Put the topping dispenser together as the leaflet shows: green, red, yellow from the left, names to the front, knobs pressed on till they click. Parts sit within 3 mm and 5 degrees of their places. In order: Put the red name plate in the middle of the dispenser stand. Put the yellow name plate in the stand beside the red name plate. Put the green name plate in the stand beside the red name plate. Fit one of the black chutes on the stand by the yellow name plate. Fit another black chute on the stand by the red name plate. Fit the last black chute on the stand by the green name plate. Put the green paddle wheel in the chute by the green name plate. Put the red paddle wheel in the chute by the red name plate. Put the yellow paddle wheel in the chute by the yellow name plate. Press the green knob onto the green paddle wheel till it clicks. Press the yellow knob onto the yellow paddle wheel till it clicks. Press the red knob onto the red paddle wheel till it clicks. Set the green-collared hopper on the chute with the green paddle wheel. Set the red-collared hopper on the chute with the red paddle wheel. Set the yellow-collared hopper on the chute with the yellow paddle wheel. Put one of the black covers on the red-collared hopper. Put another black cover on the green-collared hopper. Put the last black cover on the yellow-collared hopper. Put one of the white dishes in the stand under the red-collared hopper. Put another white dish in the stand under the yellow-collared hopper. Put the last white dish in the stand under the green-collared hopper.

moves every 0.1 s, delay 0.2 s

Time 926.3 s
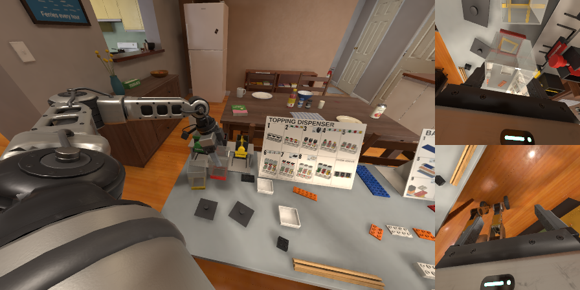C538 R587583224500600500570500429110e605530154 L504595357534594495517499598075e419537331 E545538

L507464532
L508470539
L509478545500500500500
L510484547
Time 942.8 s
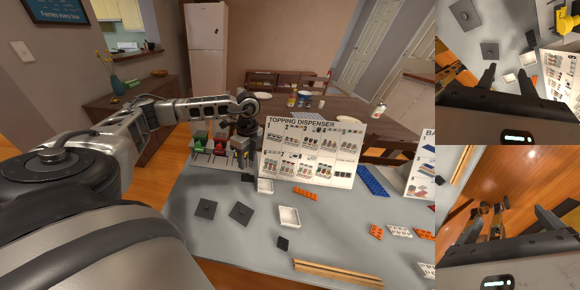C538 R586583224500600500570500429110e605530154 L526597343510599495575496566047e449546343 E545538

L498543470503513504500e510514498
L497542471503512504500
L498539476502510503500
L498535482501508502500
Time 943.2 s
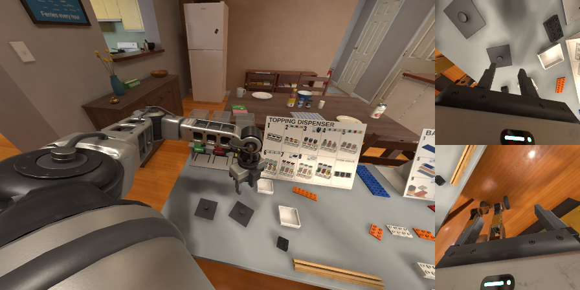C538 R587583224500600500570500429110e605530154 L525614331504600498585498552047e452553342 E545538

L499526491501504501500
L500517497
L500508499
hold
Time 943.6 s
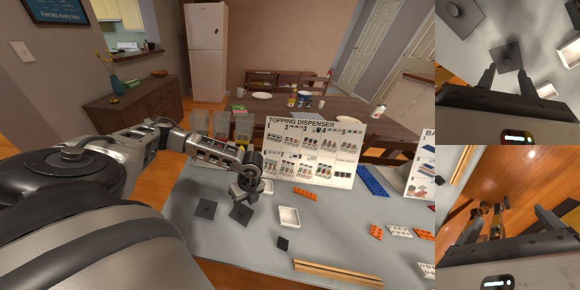C538 R586583224500600500570500429110e605530154 L524630323500600500591500542047e456560340 E545538

hold
hold
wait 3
L500505501
L500511501
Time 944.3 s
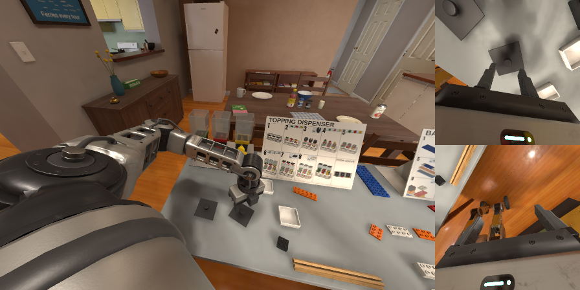C538 R586583224500600500570500429110e605530154 L524631323500600500591500542047e456561340 E545538

L500518500
L501522500
L500519500
L500512500
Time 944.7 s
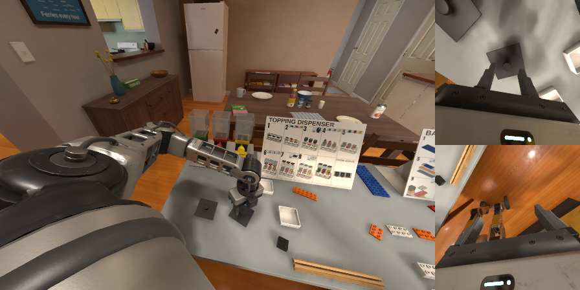C538 R586583224500600500570500429110e605530154 L524637323500600500591500542047e456562339 E545538

L500506500
hold
hold
L500500500500500500460
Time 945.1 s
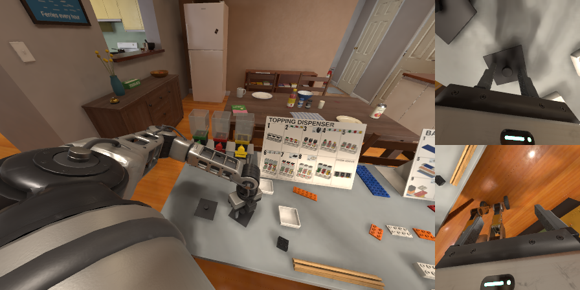C538 R586583224500600500570500429110e605530154 L524642323500600500591500542047e457565338 E545538

L500500500500500500460
L500500500500500500460
hold
hold
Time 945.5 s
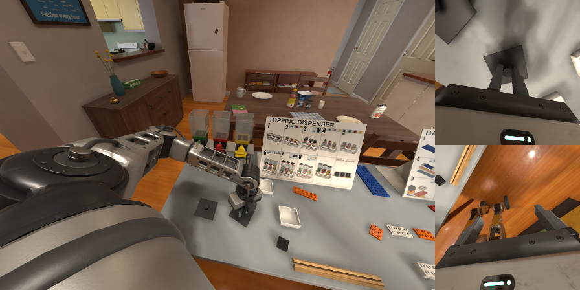C538 R586583224500600500570500429110e605530154 L524642323500600500591500542020e457565338 E545538

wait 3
L500493500
L500485501
L499473505500499500500
L498463511500498500500
L496457520500496500500e489476508
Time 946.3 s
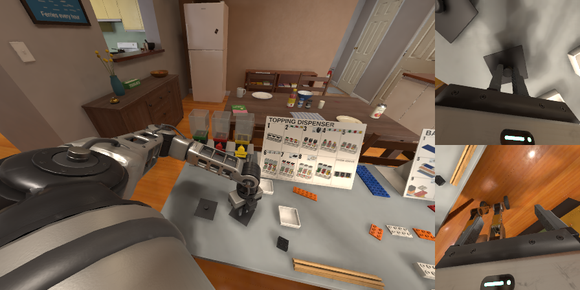C538 R586583224500600500570500429110e605530154 L524639323500600500591500542020e456564339 E545538

L494456528500495500500
L492456533500495501500
L492456533500494501500
L493456533500494500500
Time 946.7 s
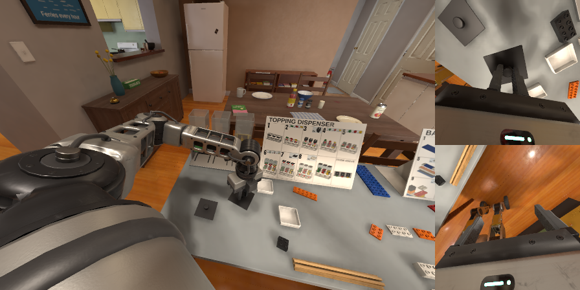C538 R586583224500600500570500429110e605530154 L523623330501600501589499546020e452554342 E545538

L493455532500495500500
L493455532500495500500
L493455532500494500500
L493455533500494500500
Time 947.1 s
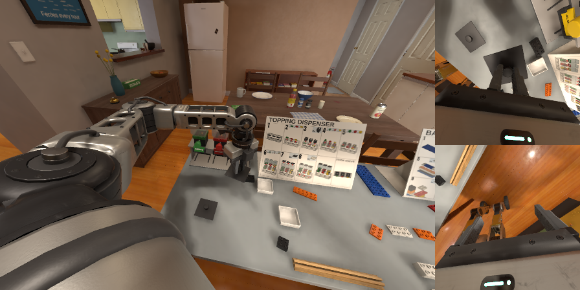C538 R586583224500600500570500429110e605530154 L520604344500600500585500553020e447546343 E545538

L493456533500494500500
L493457534500494500500
L493458535500494501500
L492460537500494501500
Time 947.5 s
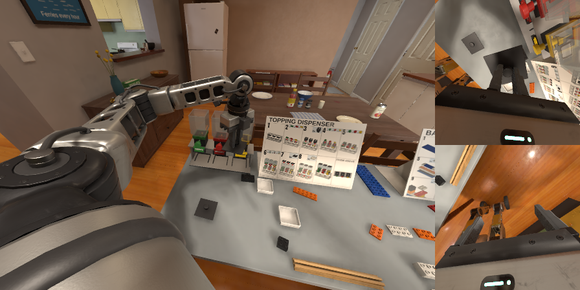C538 R586583224500600500570500429110e605530154 L517584358501600500580500560020e447540344 E545538

Re500500501 L492464540501493500500e514478502
L491472545501492500500e515476501
L490481547501492500500
L492494539501493500500
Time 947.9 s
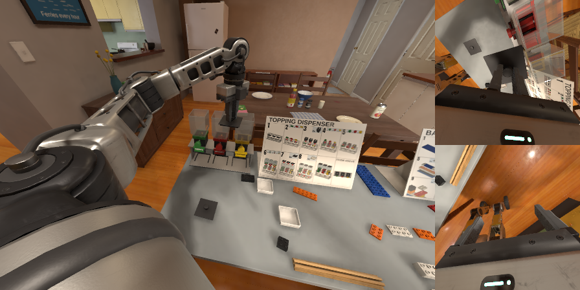C538 R586583224500600500570500429110e605530154 L513564377500600499573500569020e452532345 E545538

L494504529501495500500
L496511516501497501500
L499513506
L500510501
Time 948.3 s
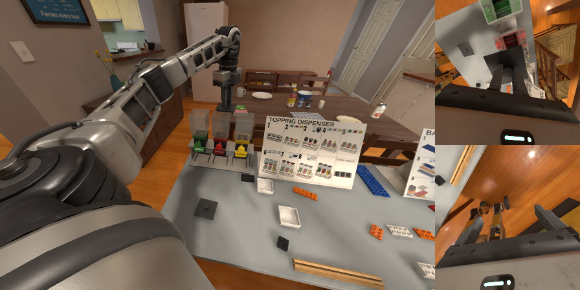C538 R586583224500600500570500429110e605530154 L510559392501600499566500575020e460527345 E545538

hold
hold
hold
hold
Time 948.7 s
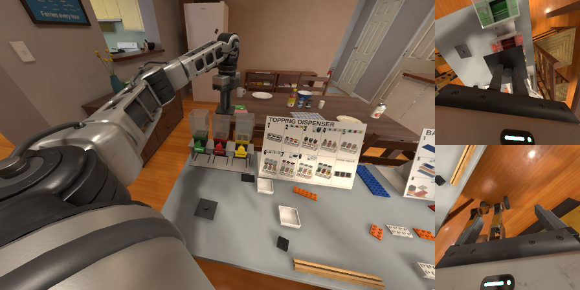C538 R586583224500600500570500429110e605530154 L509563395500600500565500576020e460528345 E545538

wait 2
L497503504
L493506507
L493509508
L494510506501500500500
L497510503
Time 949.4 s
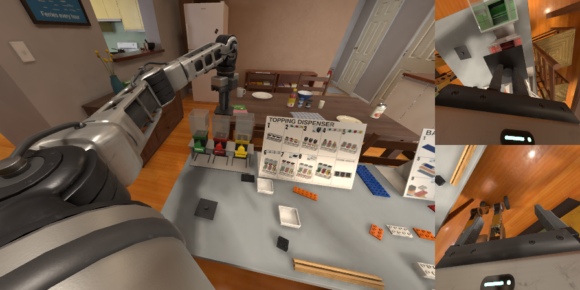C538 R586583224500600500570500429110e605530154 L508565396500600500565500576020e460528345 E545538

L499508501
L500507501
L500506500
L499506500
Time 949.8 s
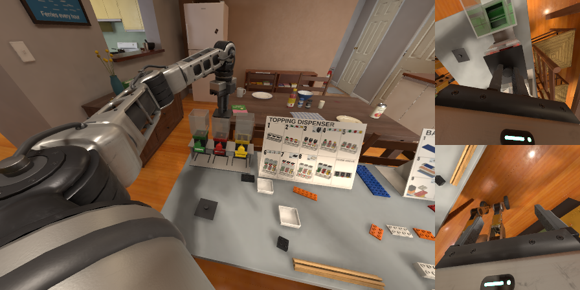C538 R586583224500600500570500429110e605530154 L506569398500600501565499576020e459530345 E545538

hold
hold
hold
L500497500
L500491500500500500500
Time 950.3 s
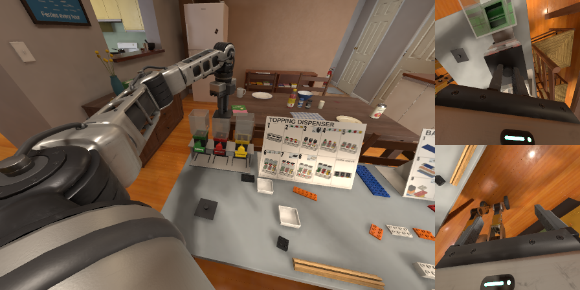C538 R587583224500600500570500429110e605530155 L506569398500600501565499576020e459531346 E545538

L505486497
L508486493500500500500
L510490492499500500500
L509495494
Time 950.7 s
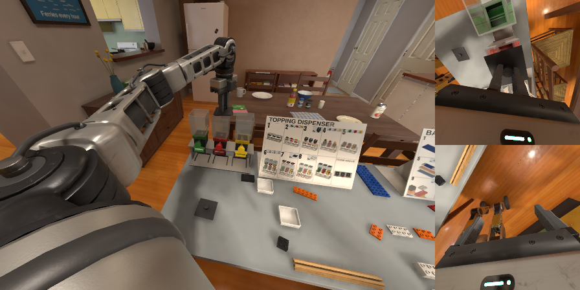C538 R586583224500600500570500429110e605530154 L507566397500600501565499576020e459529345 E545538

L505498496499500500500
L502499498
hold
hold
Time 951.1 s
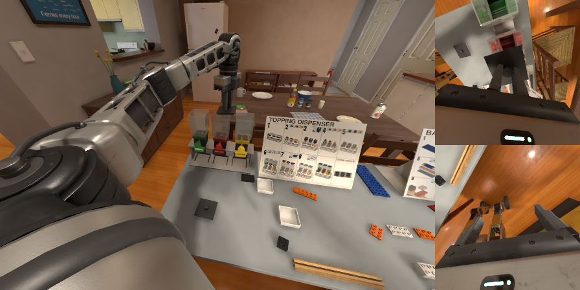C538 R586583224500600500570500429110e605530154 L510563395500600500565500576020e461528345 E545538

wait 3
L497501502501500501500
L493503504502500503500
L489506507503500505500
L487508508503500506500
L490508506502500504500
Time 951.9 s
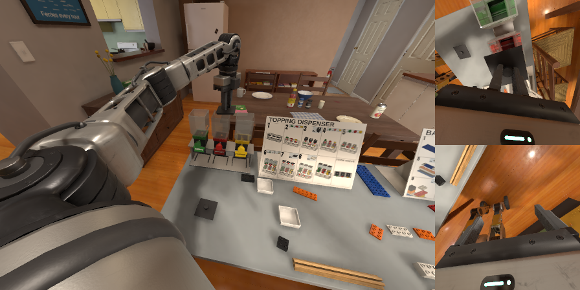C538 R586583224500600500570500429110e605530154 L509564395498600501565500576020e461528345 E545538

L495508503501500502500
L499508501501500501500
L500507500
L500506500
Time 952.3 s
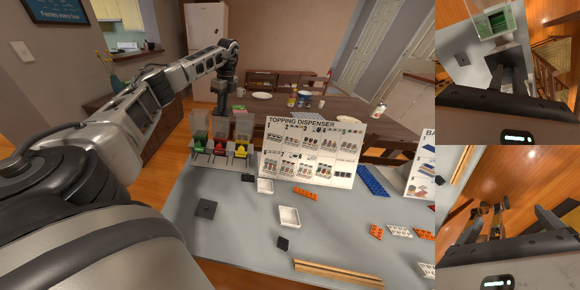C538 R586583224500600500570500429110e605530154 L505567398493600504564501576020e460529345 E545538

L500505500
L500503500
hold
hold
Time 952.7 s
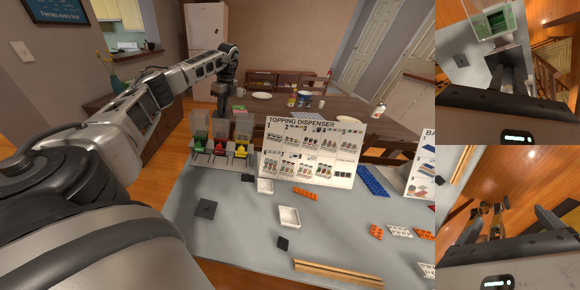C538 R587583224500600500570500429110e605530154 L505570398492600505564501576020e459530345 E545538

L500500500500500500516
L500499501
L500494501
L500487500
L500476498
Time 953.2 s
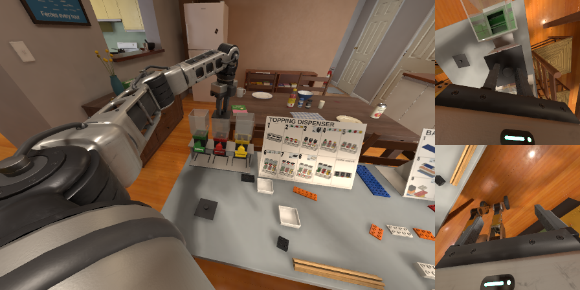C538 R586583224500600500570500429110e605530154 L505570398492600505564501576034e460530345 E545538

L499470495499501499500
L497478484497504498500
L495492472496508497500
L492508462494510496500
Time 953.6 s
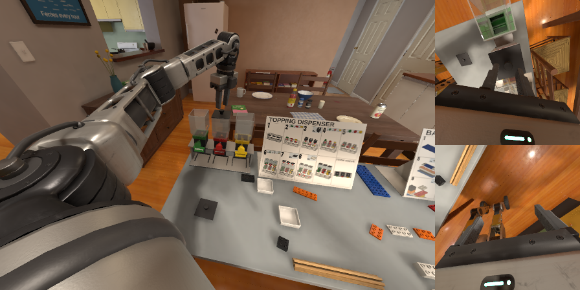C538 R586583224500600500570500429110e605530154 L505561397493600505565501576036e460527345 E545538

L491521456492511495512
L491531456492511495500
L492537459493511496500
L492541462493510496500
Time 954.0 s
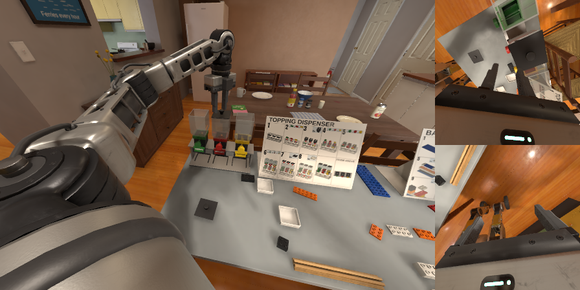C538 R586583224500600500570500429110e605530154 L502563382498600497575503566048e447530344 E545538

L492543464493509496500
L491544465494509496500
L491544466494508496500
L491543467494508496500
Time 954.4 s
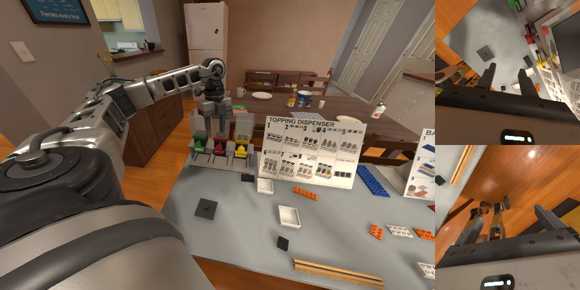C538 R586583224500600500570500429110e605530154 L498580365503599488584504554048e433536339 E545538

L491543467495508497500
L491543467495508497500
L490543467494508496500
L490542466494509496500
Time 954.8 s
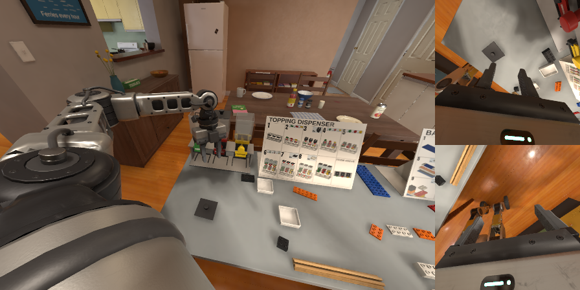C538 R587583224500600500570500429110e605530154 L494599351506598479591503542048e424539335 E545538

L490541466495509496500
L492538471496507497500
L493535479497505498500
L497526487e505503503
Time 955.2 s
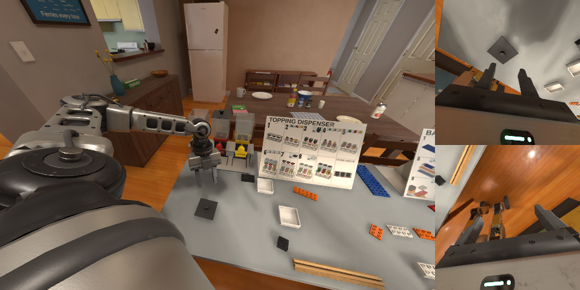C538 R586583224500600500570500429110e605530154 L490618336508595470595501530048e421541332 E545538

L499517494e505502503
L501507499
L500503500
hold
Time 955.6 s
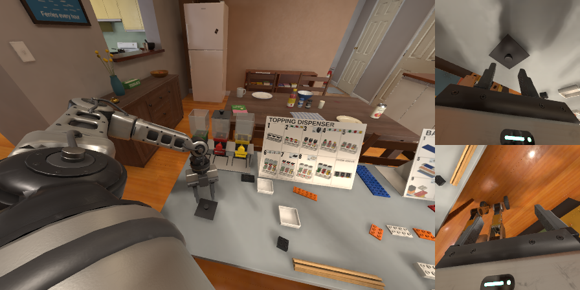C538 R587583224500600500570500429110e605530154 L488629330509594467597500525048e422543333 E545538

hold
hold
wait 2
L500505499
L501511498
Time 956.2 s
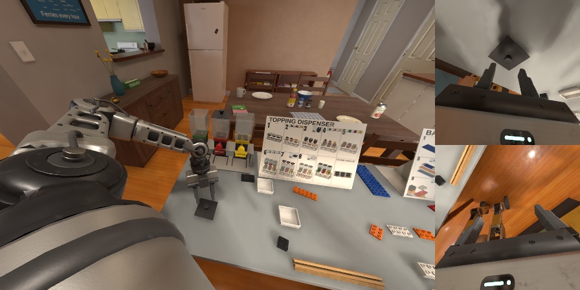C538 R586583224500600500570500429110e605530154 L488630330509594467597500526048e422543333 E545538

L501518496
L501521496
L501519497
L501513498500500499500
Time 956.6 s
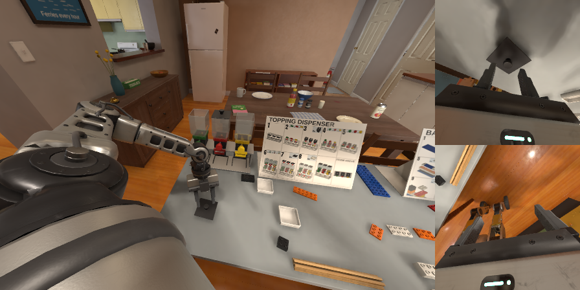C538 R586583224500600500570500429110e605530154 L489636328509594467597500526048e424545334 E545538

L500506499
hold
hold
L500500500500500500460
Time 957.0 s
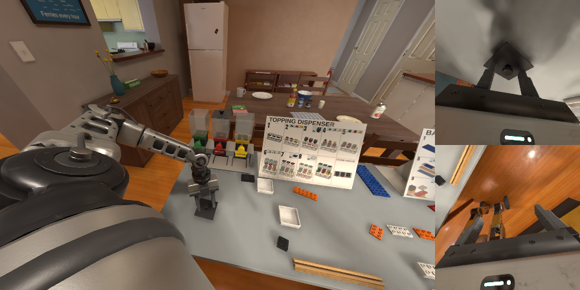C538 R586583224500600500570500429110e605530154 L489640328509594467597499526048e426548334 E545538

L500500500500500500460
L500500500500500500460
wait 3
L500500500500500500469
hold
hold
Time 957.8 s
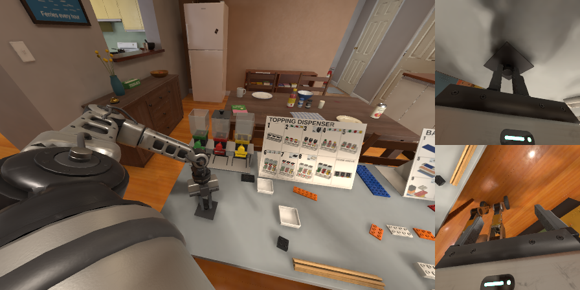C538 R586583224500600500570500429110e605530154 L489640328509594467597499526020e426548334 E545538

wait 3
L500494500
L500486501
L500475504500498500500
L500466507500495500500
L502461515500489500500
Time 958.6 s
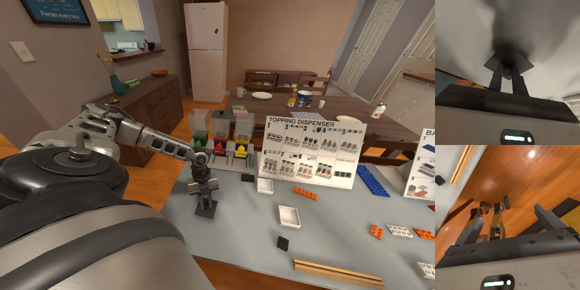C538 R586583224500600500570500429110e605530154 L489639328509594467597499526020e425546334 E545538

L503460522499484500500
L504460525499482500500
L503460526500482500500
L502459527500482500500
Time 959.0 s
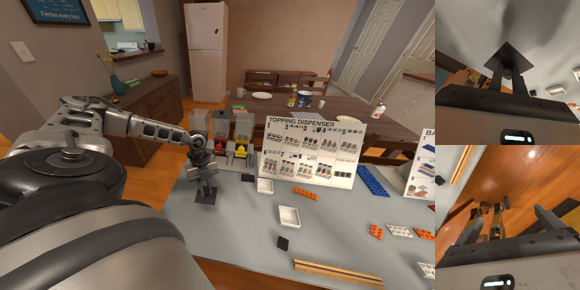C538 R586583224500600500570500429110e605530154 L490621334514594469592499540020e419540331 E545538

L502459527500482500500
L502458528499481500500
L501457529499481500500
L501457529500482500500
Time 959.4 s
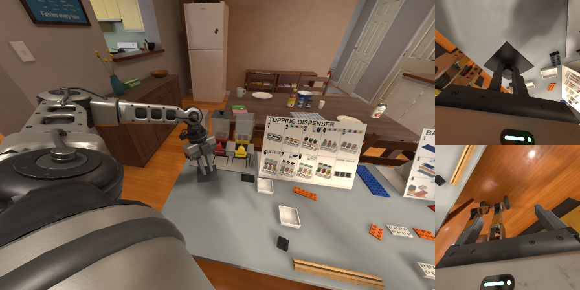C538 R586583224500600500570500429110e605530154 L491606344521594473579499561020e415536329 E545538

L500457529500482500500
L499459530500482500500
L499461531500482500500
L498464531500482500500
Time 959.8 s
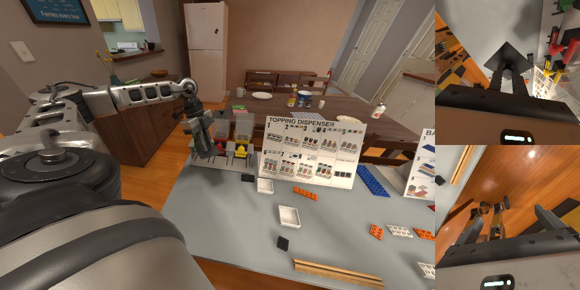C538 R586583224500600500570500429110e605530154 L491584358529594481556500583020e415534329 E545538

L497467531500482500500
L496470531500482501500
L496473532500482501500
L495478532501481500500e512495508
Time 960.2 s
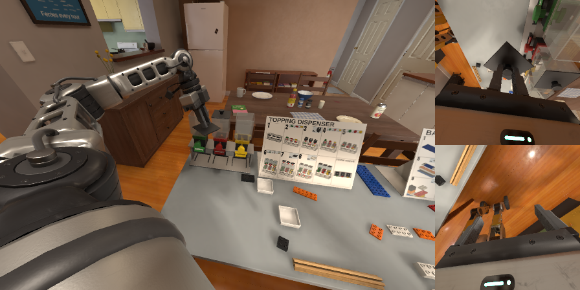C538 R586583224500600500570500429110e605530154 L490568372533594489531500595020e419534332 E545538

Re499497500 L494483532501481500500e511494506
L493489532500482500500
L493494532500482500500
L492498531501482500500
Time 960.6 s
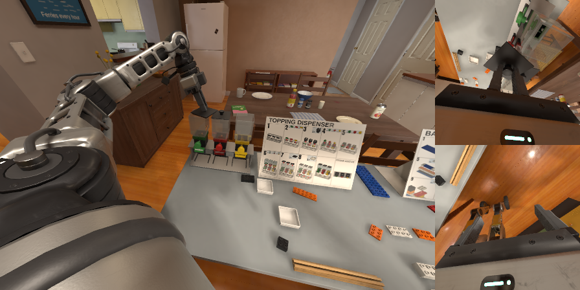C538 R587583224500600500570500429110e605530154 L488559386534594499503500600020e425533335 E545538

L492500530501483500500
L493505525500486500500
L495511519500489500500
L497514510501494500500
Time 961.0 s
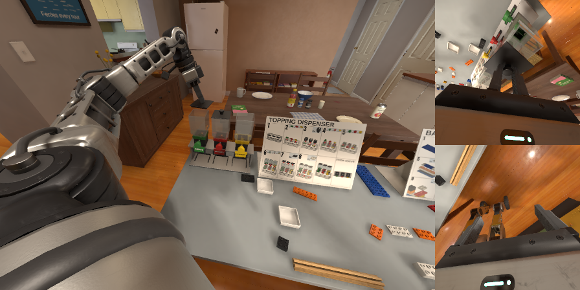C538 R587583224500600500570500429110e605529154 L484557399534594508477500597020e431532338 E545538

L499513503501498501500
L499508500
L500503500500500500500
hold
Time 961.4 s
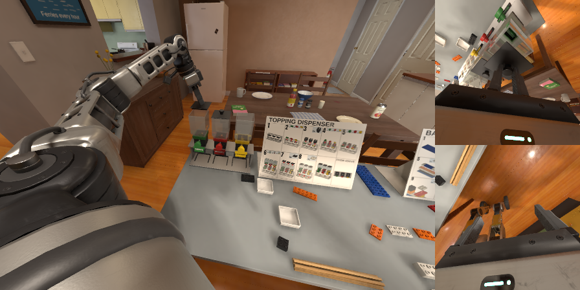C538 R587583224500600500570500429110e605529154 L483562405532594511467500594020e432533339 E545538

hold
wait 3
L496503498
L493506497
L492509497
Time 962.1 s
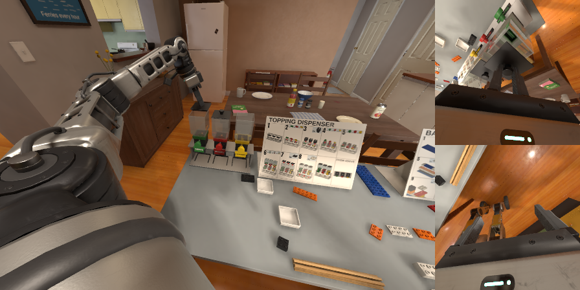C538 R586583224500600500570500429110e605529154 L483563405532594511467500594020e431533339 E545538

L494510497501500500500
L497509498
L499508499
L500507500
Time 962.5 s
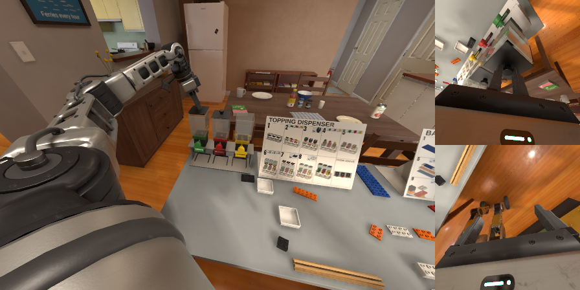C538 R586583224500600500570500429110e605529154 L480567403532594512467499594020e427534337 E545538

L500505500
L500503500
hold
hold
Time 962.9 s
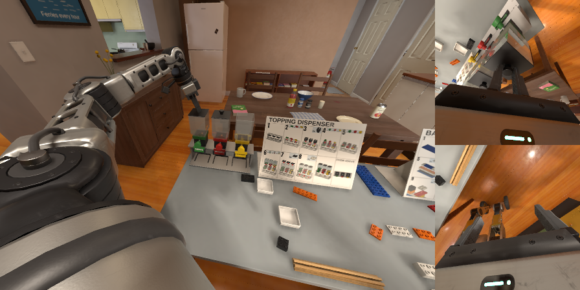C538 R586583224500600500570500429110e605529154 L480570403532594512467499594020e426534336 E545538

L500500500500500500516
L500499500
L500494500
L500487500
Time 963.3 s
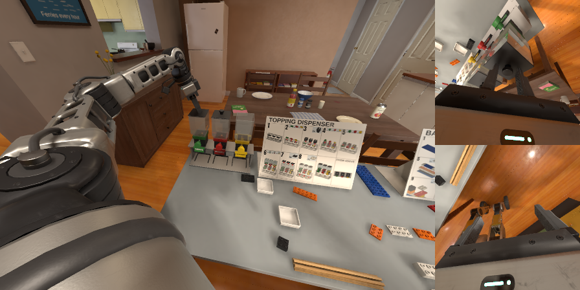C538 R586583224500600500570500429110e605529154 L480570403532594512467499594036e426534336 E545538

L500478499
L501472497500502501500
L501477491501506502500
L502488483501510502500
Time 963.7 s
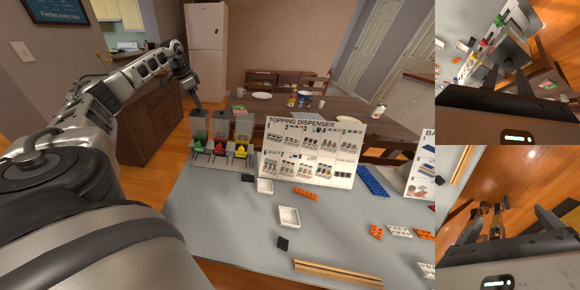C538 R586583224500600500570500429110e605529154 L480564403532594512467499594036e427534337 E545538

L503499476501513503500
L503507471502516504512
L504510469502518504500
L504510469501518504500
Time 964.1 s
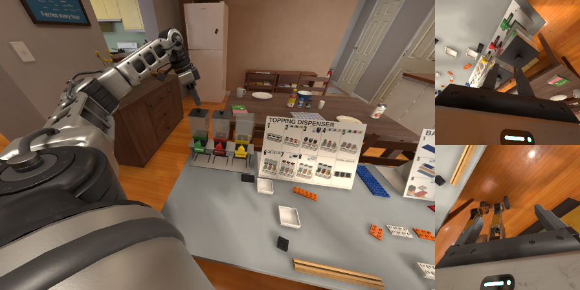C538 R587583224500600500570500429110e605529154 L481559395530595509483496598036e426532336 E545538

L503510470501518504500
L502511471502518504500
L502511471502518504500
L502511471501518504500
